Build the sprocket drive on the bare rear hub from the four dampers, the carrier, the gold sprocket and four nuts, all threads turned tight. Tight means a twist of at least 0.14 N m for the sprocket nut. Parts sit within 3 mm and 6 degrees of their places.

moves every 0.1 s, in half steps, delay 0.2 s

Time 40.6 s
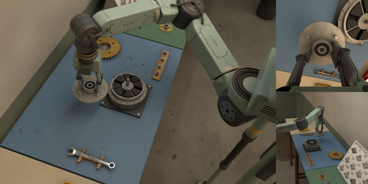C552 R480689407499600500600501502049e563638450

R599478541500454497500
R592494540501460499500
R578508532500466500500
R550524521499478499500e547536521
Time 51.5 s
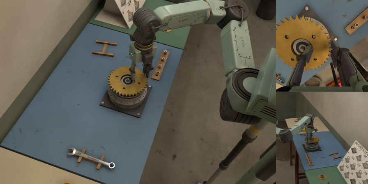C552 R520698425500600500590500544047e602651462

R500502500500500500507
hold
hold
R501500499
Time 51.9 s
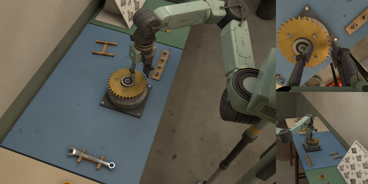C552 R520698425500600500590500544054e602651462

hold
hold
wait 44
R503474506
R509454514
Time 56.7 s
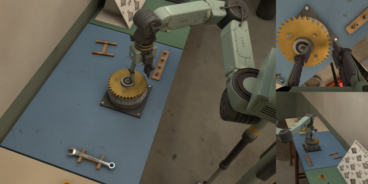C552 R521698425500600500590500544054e602651462

R527462541
R546492567500498500500e573486488
R553520580e586498486
R555536581500498500467
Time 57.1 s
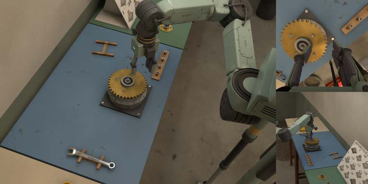C552 R524692431500600500590500544054e610648461

R550548574500496500500
R547554574
R546556570500498500500
R543552565500498500500
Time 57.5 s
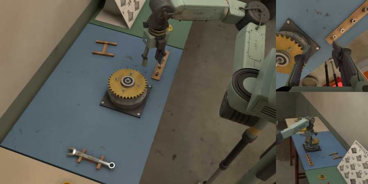C552 R535699447499600499589501546048e625654459

R536542552
R526528537503498500500
R514516520
hold
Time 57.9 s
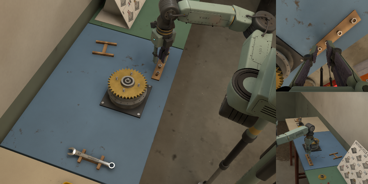C552 R543709460499600499588501547021e634661457

hold
hold
R499514499500500500496
R500528497
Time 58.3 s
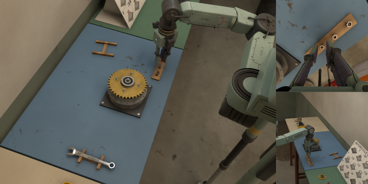C552 R544711461499600500588501548021e634661457

R500534497
R501528499501500499500
R500516500
hold
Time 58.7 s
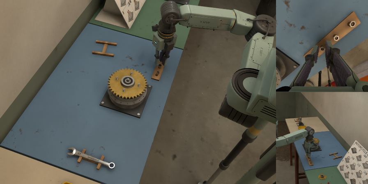C552 R544716461499600500588501548017e635664457

hold
hold
R500500500500500500489
hold
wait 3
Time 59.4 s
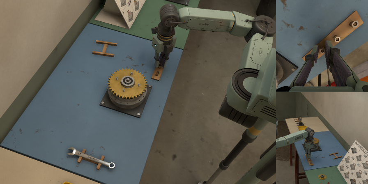C552 R544717461500600500588500548017e634664457

hold
hold
hold
hold
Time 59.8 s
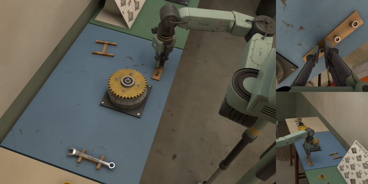C552 R544717461500600500588500548013e634664457

hold
hold
hold
R494474494
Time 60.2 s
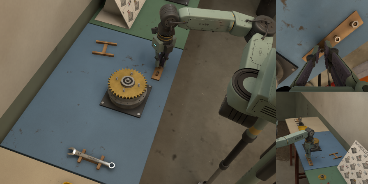C552 R544717461500600500588500548012e634664457

R483448486
R461436465
R444442448
R433446440e424464518
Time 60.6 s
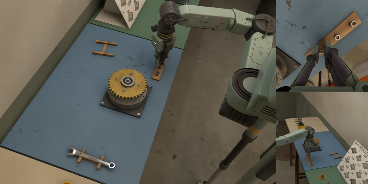C552 R542710459500600500588500548012e631659458

R431446438e421466515
R431448438
R430454437
R427466434
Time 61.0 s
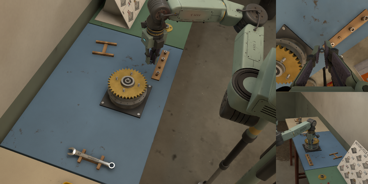C552 R529699447500600501588500548012e614651461

R430482440
R450506457
R471520475
R489518489
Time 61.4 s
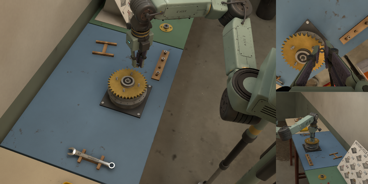C552 R514693434500600500588500548012e598645461

hold
hold
hold
hold
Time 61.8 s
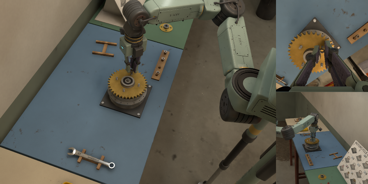C552 R512696431500600500588500548012e597646461

hold
R501504501
R501506501
R500508500
R500508500
R500510500
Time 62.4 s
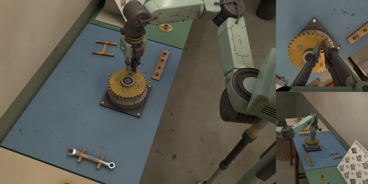C552 R512696432500600500588500548012e597647461

R500510500
R500510500
R500508500
hold
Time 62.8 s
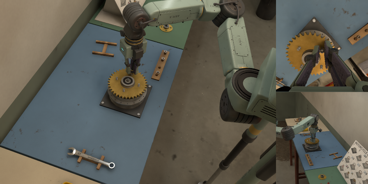C552 R512699432500600500588500548012e597648461

R500504500
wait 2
R503504500500538500500
R503504500500578500500
R506504500500598500500e510470490
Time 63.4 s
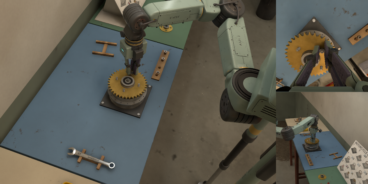C552 R512699432500600500589500546012e597647461

R506504500500602500500
R504504499499602499500e507480493
R504504499499584499510e501506501
R501502499500512500506
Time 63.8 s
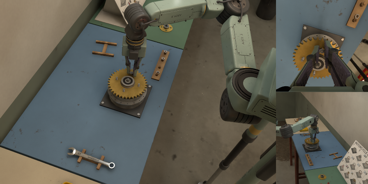C552 R513699432500600500598500479012e599641459

R497502500500434500500e490538513
R494498500500392500500
R494500500500386500500
R496500499500386500500
